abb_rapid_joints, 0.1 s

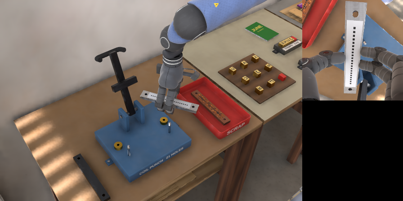R joints 137 13 -117 112 -58 37 66, 627 63 948, 0 0 -100, -55 84 0, 26, tips 0 -25 158, 15 23 159, -15 23 159. Torso joints 445. Camera -11 579 1779, 58 -40 -71, -57 -82 -1
MoveAbsJ [137.4,12.6,-117.3,112.2,-57.9,36.9,65.8], vmax, fine, tool0;
g_MoveTo 25.6;
Set_thumb [0.0,-25.0,157.5];
Set_index [15.2,23.1,159.2];
Set_middle [-15.2,23.1,159.2];
Set_torso [445.3];

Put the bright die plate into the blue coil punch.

MoveAbsJ [138.8,9.2,-116.8,113.6,-53.7,37.3,44.1], vmax, fine, tool0;
g_MoveTo 10.7;
Set_thumb [0.0,-7.6,148.0];
Set_index [15.2,7.9,152.4];
Set_middle [-15.2,8.7,152.3];
